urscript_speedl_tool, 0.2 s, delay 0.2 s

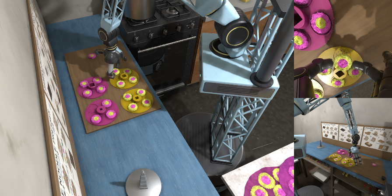R -198 895 1011, 1 100 4, 21 -4 98, 48, tips 0 -37 160, 30 113 166, 0 34 160, -30 114 166. Base. Camera 947, -1 75 66, 100 1 0

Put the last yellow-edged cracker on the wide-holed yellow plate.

speedl(in_tool([0.002, -0.010, 0.026, 0.00, 0.00, 0.00]), a=5)
rq_move(180)
set_thumb([0.000, 0.000, 0.000])
set_index([0.000, 0.000, 0.000])
set_middle([0.000, 0.000, 0.000])
set_ring([0.000, 0.000, 0.000])
set_base([0.000, 0.000, 0.00])
